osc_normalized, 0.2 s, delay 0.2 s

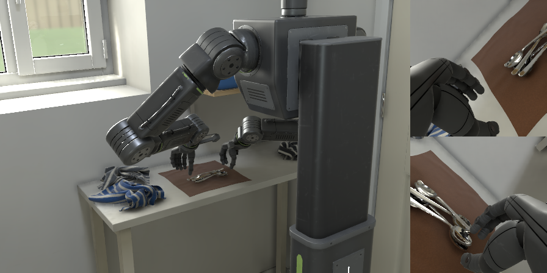R 442 -62 865, 17 0 -99, 99 0 17, 27, tips 13 20 104, 20 59 105, 5 59 105, -8 34 55, -18 33 50. L 424 120 892, 5 -1 -100, -99 10 -5, 39, tips 13 -14 105, 18 -66 105, 3 -65 105, -10 -66 102, -23 -65 92. Base. Camera -798 792 1420, 82 -50 -29, -53 -85 -3

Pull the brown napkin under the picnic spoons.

[-0.051, -0.076, -0.040, -0.001, 0.061, -0.002, 0.34, 0.000, 0.000, 0.000, 0.000, 0.000, 0.000, 0.000, 0.000, 0.000, 0.000, 0.000, 0.000, 0.000, 0.000, 0.000, -0.008, -0.068, -0.093, 0.001, 0.001, 0.052, 0.32, 0.000, -0.016, -0.003, 0.000, 0.013, -0.003, 0.000, 0.000, 0.000, 0.000, 0.006, 0.000, 0.000, 0.000, 0.000, 0.000, 0.000, 0.000]
